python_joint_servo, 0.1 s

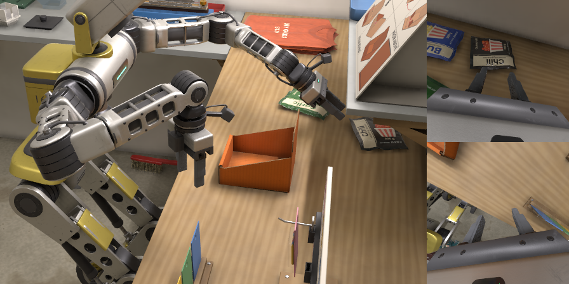R joints 126 68 -105 115 -70 101 2, 365 -295 156, 0 0 -100, 71 -71 0, 60. L joints 87 37 -89 82 -134 55 60, 680 193 82, 79 -1 -62, -1 -100 1, 46. Torso joints 257. Base. Camera 631 -1392 950, -16 83 -53, 98 20 1
right.servo_j([2.199, 1.179, -1.839, 2.003, -1.224, 1.756, 0.037])
right.gripper.move(0.060)
left.servo_j([1.521, 0.645, -1.561, 1.433, -2.347, 0.953, 1.039])
left.gripper.move(0.046)
torso.move(0.257)
base.move(0.000, 0.000, 0.000)

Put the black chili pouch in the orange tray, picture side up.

left.servo_j([1.503, 0.514, -1.565, 1.131, -2.266, 0.826, 0.886])
